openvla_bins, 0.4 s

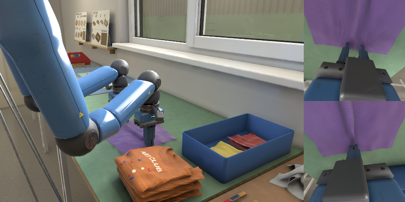R -10 148 869, 0 95 31, 84 -17 51, 2. L -130 81 1044, 0 95 31, -85 17 -51, 33. Base. Camera 1209, 0 -95 -32

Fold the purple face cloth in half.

128 128 128 128 128 128 2 127 132 129 128 128 129 88 128 128 128
